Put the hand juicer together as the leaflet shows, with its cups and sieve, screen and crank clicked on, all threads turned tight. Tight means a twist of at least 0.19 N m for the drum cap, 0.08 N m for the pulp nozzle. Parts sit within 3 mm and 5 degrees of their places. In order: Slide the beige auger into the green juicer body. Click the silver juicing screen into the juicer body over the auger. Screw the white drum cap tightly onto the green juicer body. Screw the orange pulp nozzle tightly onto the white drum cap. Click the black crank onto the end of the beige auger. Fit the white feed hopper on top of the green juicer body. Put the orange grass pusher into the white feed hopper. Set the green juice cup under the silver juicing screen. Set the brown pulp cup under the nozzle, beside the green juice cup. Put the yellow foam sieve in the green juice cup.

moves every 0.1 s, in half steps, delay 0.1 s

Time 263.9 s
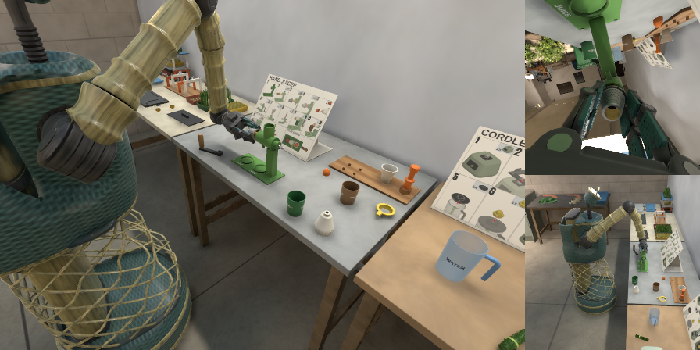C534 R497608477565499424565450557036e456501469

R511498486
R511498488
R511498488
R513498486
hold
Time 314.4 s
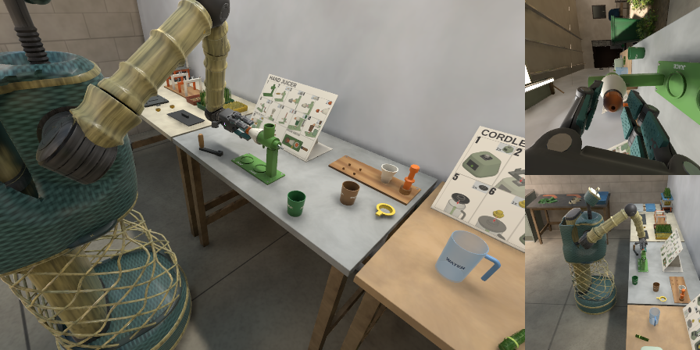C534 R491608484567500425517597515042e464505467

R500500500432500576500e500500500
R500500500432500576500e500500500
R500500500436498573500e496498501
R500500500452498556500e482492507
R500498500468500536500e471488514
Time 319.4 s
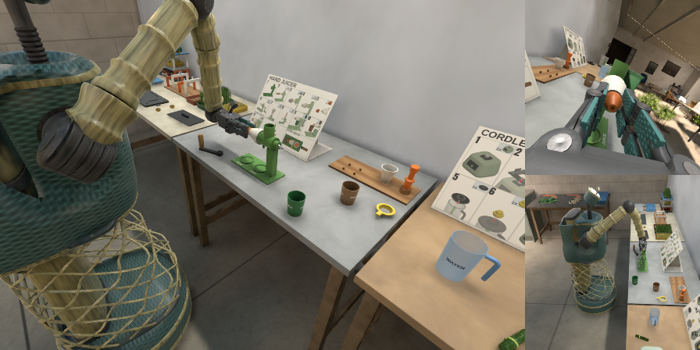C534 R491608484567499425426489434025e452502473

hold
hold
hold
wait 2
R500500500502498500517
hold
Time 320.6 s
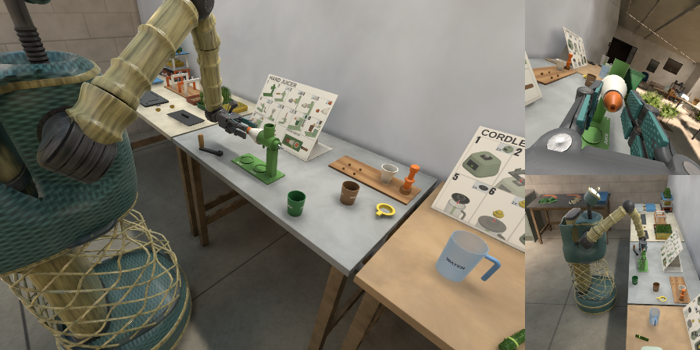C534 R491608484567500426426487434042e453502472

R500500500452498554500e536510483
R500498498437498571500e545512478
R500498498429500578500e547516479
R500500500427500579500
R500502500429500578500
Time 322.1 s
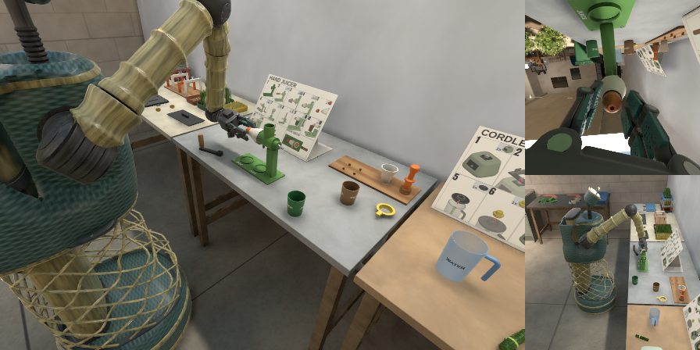C534 R491608484567500425571472564042e465505466

R500500500432500576500e500500502
R500500500432500576500e498500502
R500500500432500576500e498500502
R498500500432498576500e498500500
R500498500432498576500e500498500
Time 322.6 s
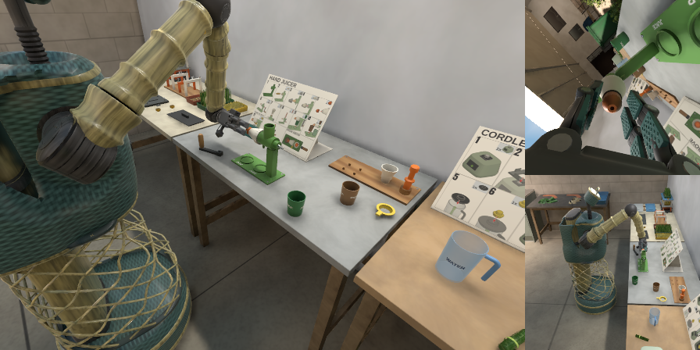C534 R491608484566500425558563551042e465506466

R500498500432500576500e500498500
R500500500432500576500e500500500
R500502500432500576500e498500500
R500500500432500576500e498498500
R498498500432500576500e500498500
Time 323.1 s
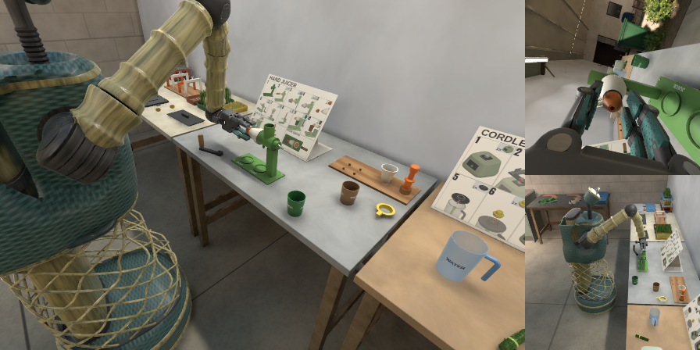C534 R491608484567499425495600494042e464506466

R498498500431500578500e500498500
R500500500436500573500e496498501
R500500500452498554500e482492509
R500500502471498533500e471488514
R500498502487500516500
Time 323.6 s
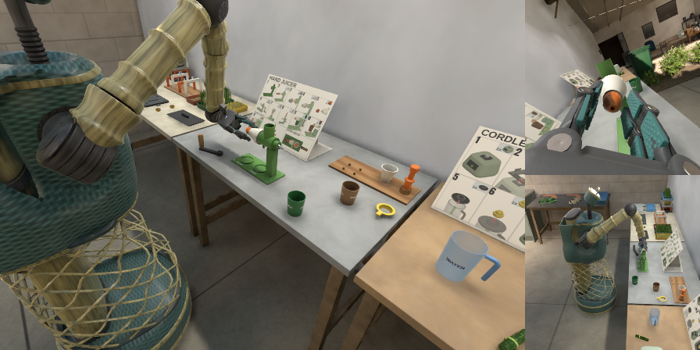C534 R491608484567499426442563447042e463505467

R500500500
hold
R498500500500500500475
hold
hold
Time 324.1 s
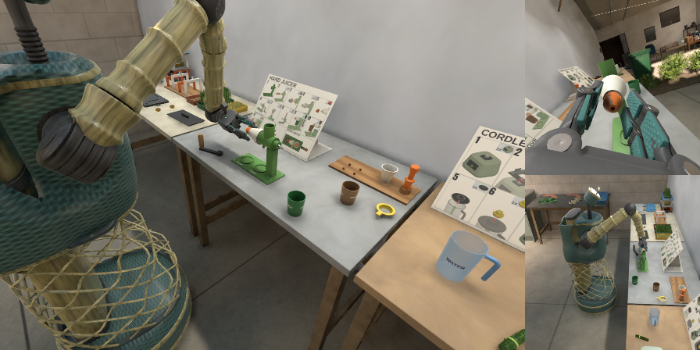C534 R491608484567500426440558445036e461504468

hold
R502500500503500496500
R502500498511500486500
R502500498526500473500
R502500498547500450500
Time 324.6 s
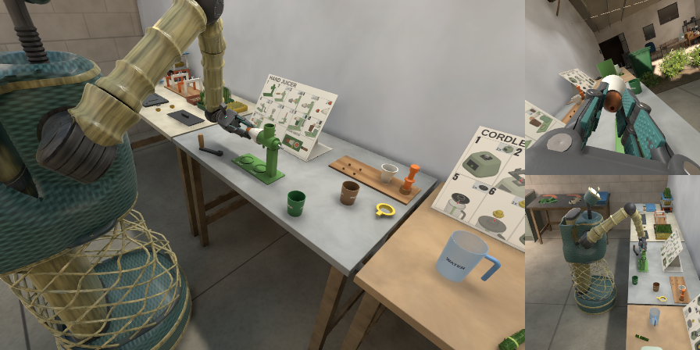C534 R491608484567499426444565449025e460504469

R502500498563502431500e457488520
R502500498566502428500e464490515
R502500498563502431500e482496507
R502500498561500433500e500500500
R502500498561500433500e509500496
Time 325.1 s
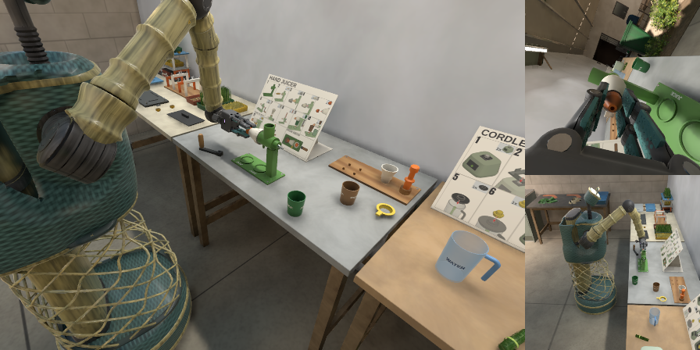C534 R491608484567499426499600498025e451501473

R502500498560500435500e502498498
R502500498560500435500e498498500
R502500498562500435500e503498495
R502500498562500435500e503498496
R502500498562500435500e501498496
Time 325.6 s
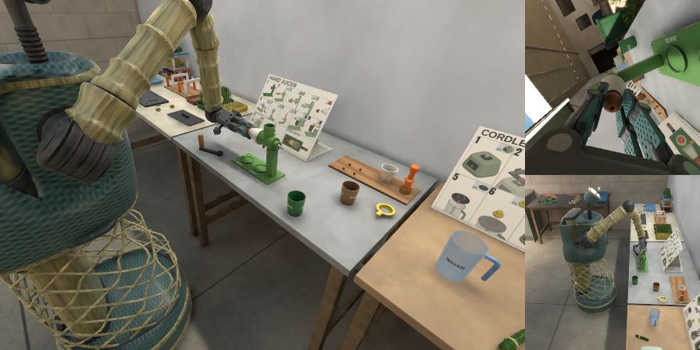C534 R491608484567499425559561552024e451502473

R502500500560500435500e503498496
R502500500560500435500e507498493
R500500500562500435500e503498496
R500500500560500435500e500496498
R500500500560500435500e503498496
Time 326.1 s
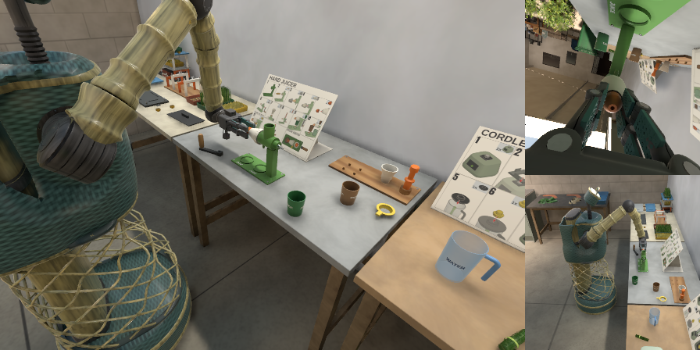C534 R491608484567500425574490566024e451501473

R500500500561500433500e505500495
R500500500561500433500e501498496
R500500500560500435500e498496498
R500500500560500435500e500498498
R500500500560500435500e505498497
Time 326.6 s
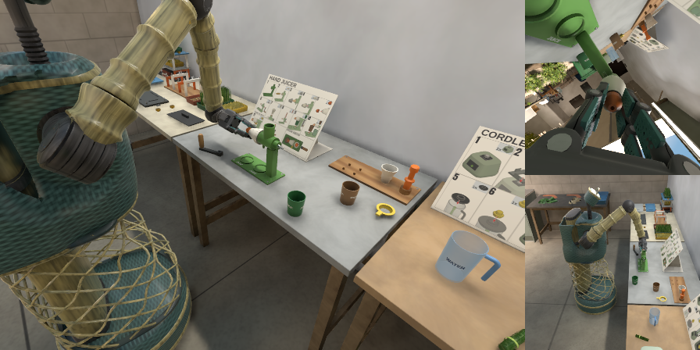C534 R491608484567499425543419539024e451502473

R500500500562500435500e502498498
R500500500562500433500e500498498
R500500500560500435500e500498498
R500500500560500435500e500498498
R500500500560500435500e503498496
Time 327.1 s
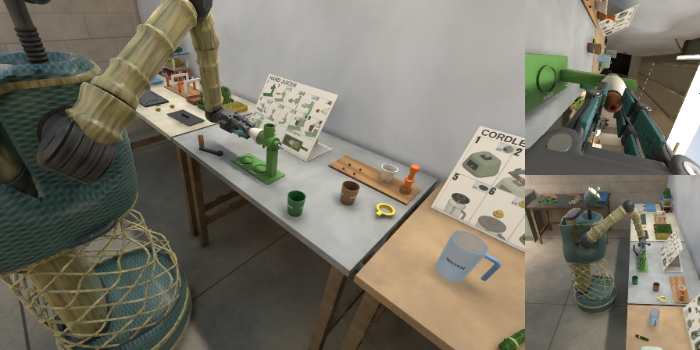C534 R491608484567499426483402486024e451501473

R500500500562500435500e505498495
R500500500562500435500e503498496
R500500500562500435500e500498498
R500500500560500435500e503498496
R500500500555500440500e512500492
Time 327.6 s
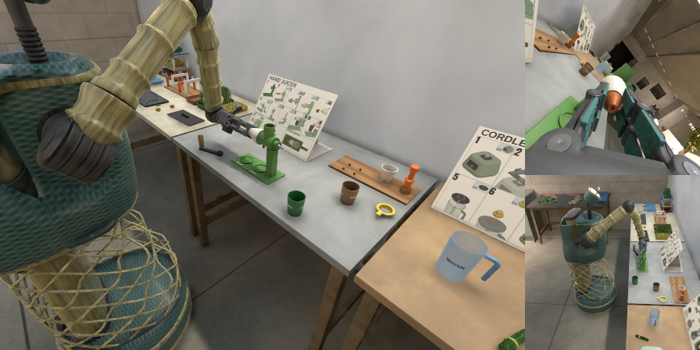C534 R491608484567499425434452442024e451502473

R500500500542498455500e507500493
R500500500526498473500e485494505
R500500500513500488500
hold
hold
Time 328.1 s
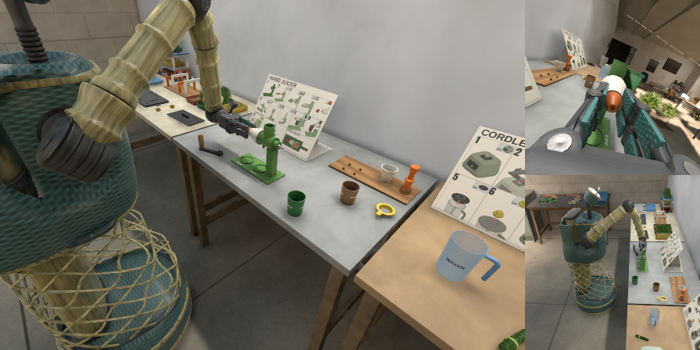C534 R491608484566499425426491434024e450501473

R500500500502498502517
hold
R500500500500500500500
hold
R500500500497500505500
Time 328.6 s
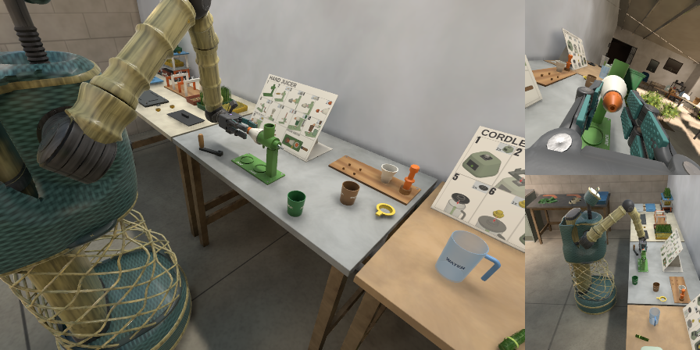C534 R491608484567499426426491433042e450501473

R500500500487500516500
R500500500471500531500e520504490
R500500500450500555500e538508481
R502500498434498572500e547510477
R500500498429498580500e547514477
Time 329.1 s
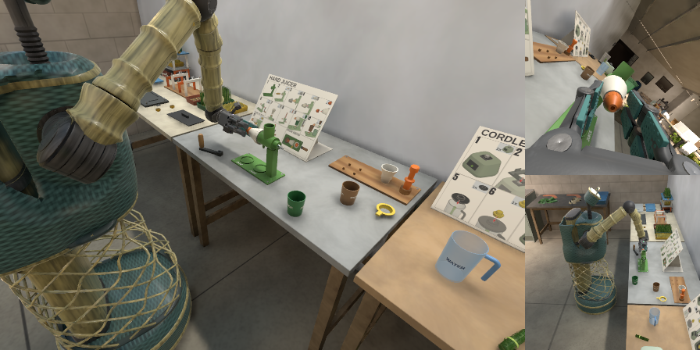C534 R491608484567500426436450442042e455502471

R500498500429500580500e545516478
R500500500429500578500
R500500500432500576500
R500500500432498576500e509504496
R500498500432498576500e500500500
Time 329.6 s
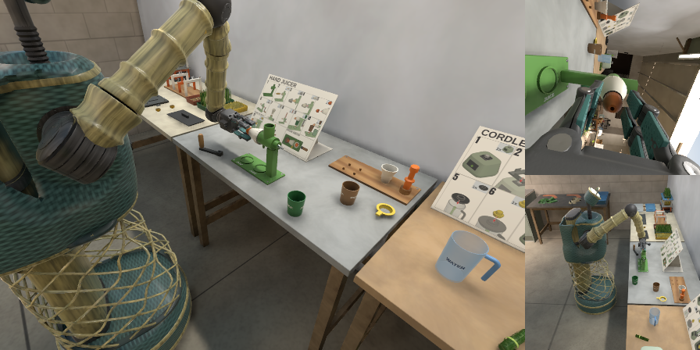C534 R492608484567500426496400496042e465505466

R498500500432498576500e498500502
R498500500432500576500e500502500
R500500500432500576500e500502500
R500500500432498576500e498500502
R500500500432498576500e498500502
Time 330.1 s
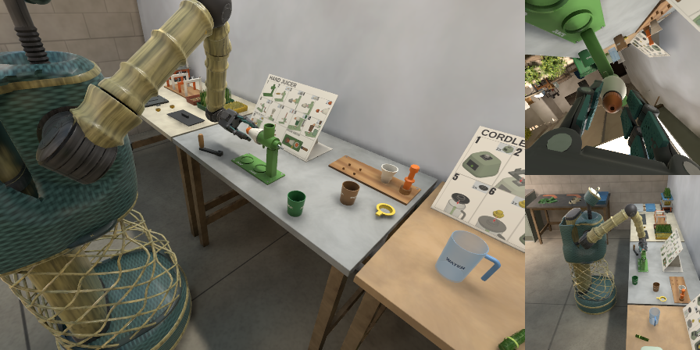C534 R492608484567500426563447556042e465505466

R500498500432498576500e498500502
R500498500432500576500e500500500
R500500500432500576500e500500502
R500500500432498576500e500500502
R498500500432498576500e500500500
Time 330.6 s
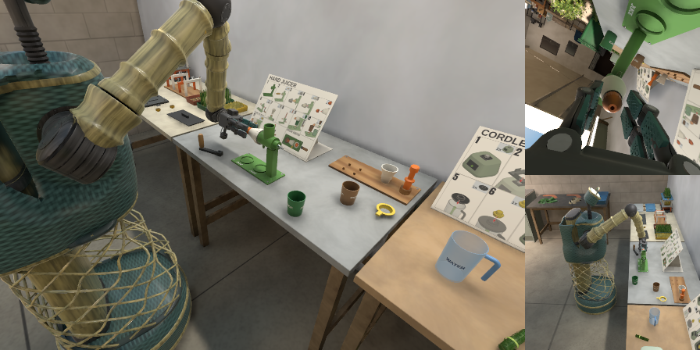C534 R492608484566500425571531563042e465505466

R498500500432500576500e500500500
R500500500432500576500e498500502
R500500500432500576500e500500500
R500500500432498576500e498500500
R500500500432498576500e498498500
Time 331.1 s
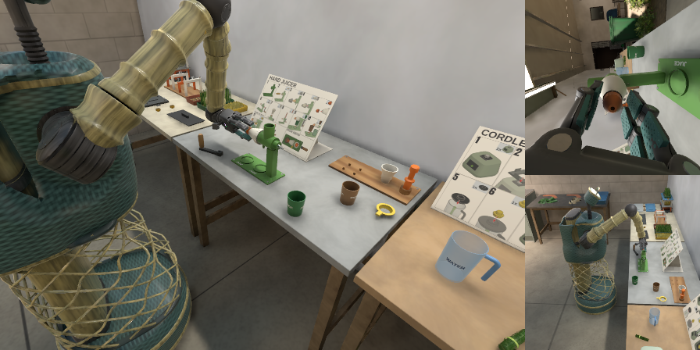C534 R492608484567499426515598512042e465506466

R500498500432500576500e500498500
R500498502432500576500e500498500
R500500500434500576500e500500500
R498500500437500571500e493498503
R500500500453500552500e480492510
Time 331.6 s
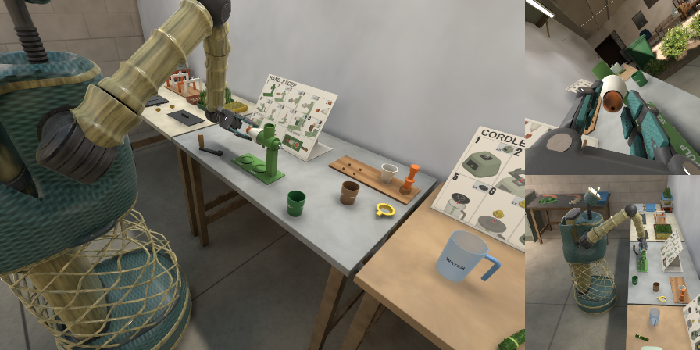C534 R492608484567500425454578458042e465505466

R500500500471500531500e471488514
R500498500487500514500
R498500500
hold
R500500502502500500475
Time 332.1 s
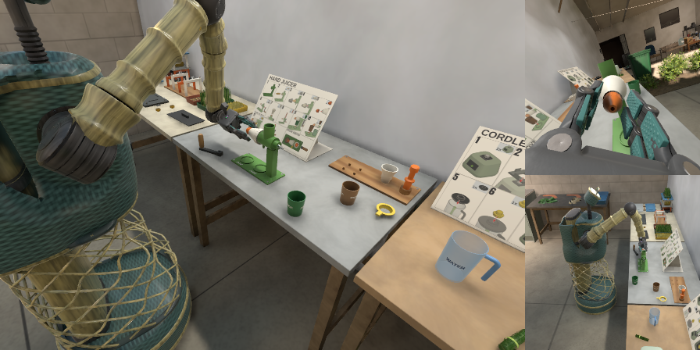C534 R492608484567499425440558445042e461504468

hold
R500500500500500500500
hold
R500500500503500496500
R500500498513500486500
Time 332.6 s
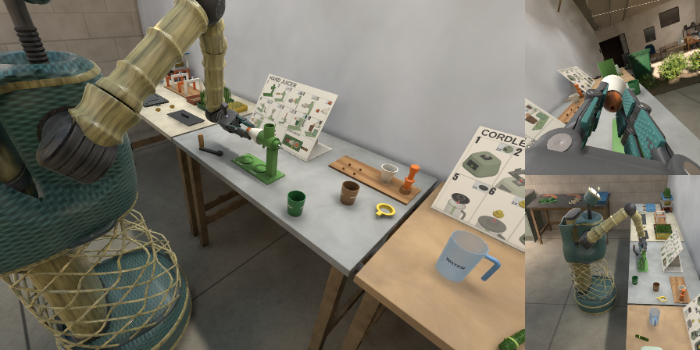C534 R491608484567500425440559446025e461504468

R500500498526500471500
R500500498545500450500
R500500498561500433500e460488518
R500500500563500429500
R500500498563502431500e482496509
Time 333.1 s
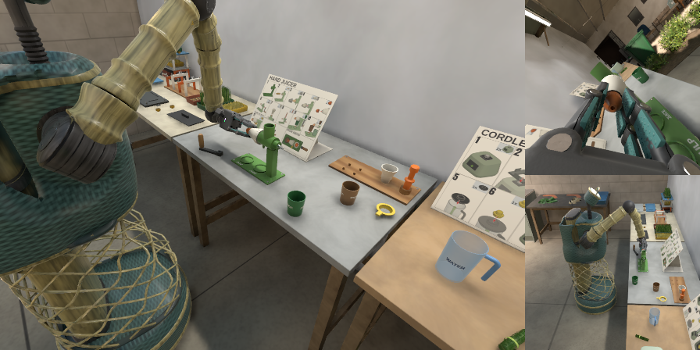C534 R491608484567499426474593476025e454502471

R500500498562502433500e507500495
R500500498561500433500e507500495
R500500498562500433500e507500495
R500500500562500433500e500498498
R500500500562500433500e500500498
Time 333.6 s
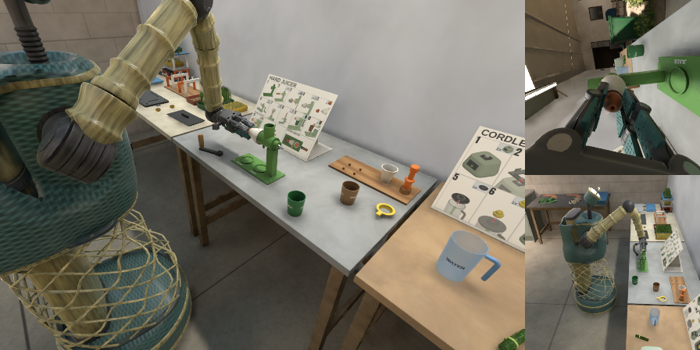C534 R491608484567499425536588531025e452501472

R500500500562500433500e503498496
R500500500562500433500e505498497
R500500500562500433500e498498500
R500500500563500431500e500498498
R500500500562500433500e507500495
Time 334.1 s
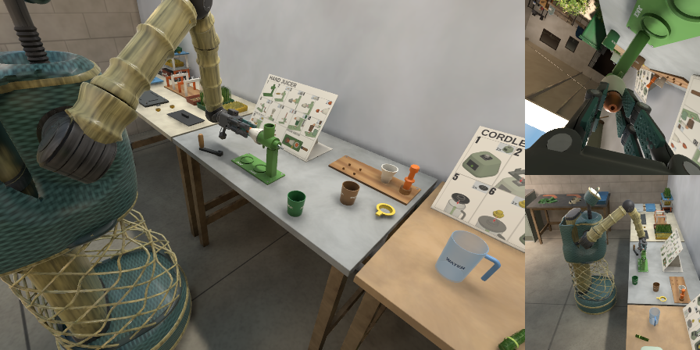C534 R491608484567499425573520565025e451501473

R500500500562500433500e503500496
R500500500562500433500e494498501
R500500500562500433500e498498500
R500500500563500431500e507500495
R500500500562500433500e505500497
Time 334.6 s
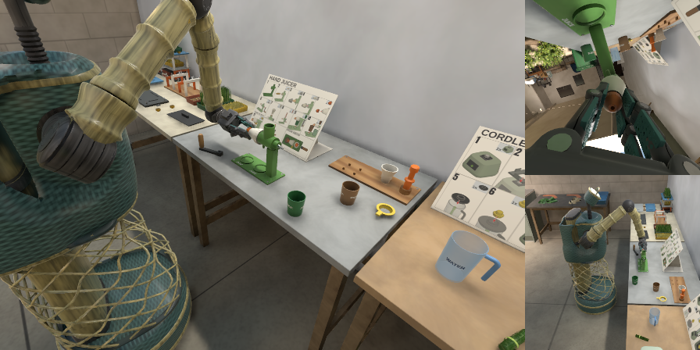C534 R492608483567499426558438553025e451501473

R500500500552500445500e503498496
R500500500536500462500
R500500502526500473500e507500495
R500500502525500477500e514500491
R500500500523500478500
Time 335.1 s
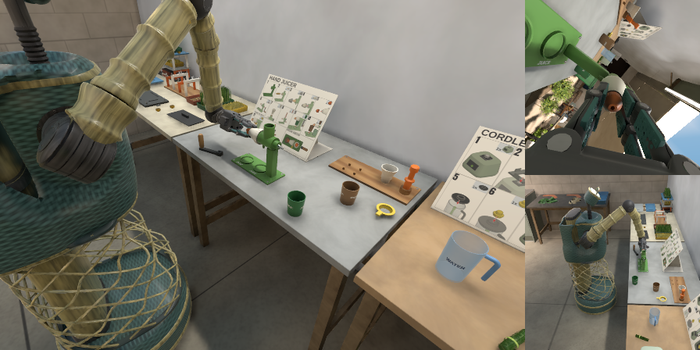C534 R492608483567499426524406523025e451501473

R500500500523500478500e489496502
R500500502523500476500e505498497
R500500502523500476500e511500494
R500500502520500482500
R500500500515500489500
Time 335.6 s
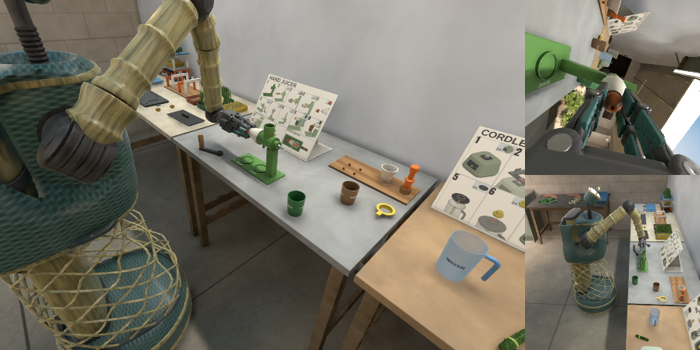C534 R492608483567499426502400503025e452502472

R500500500510500492500
R500500502508500491500
R500500502510500492500
R500500502509500494500
R500500500498500502500
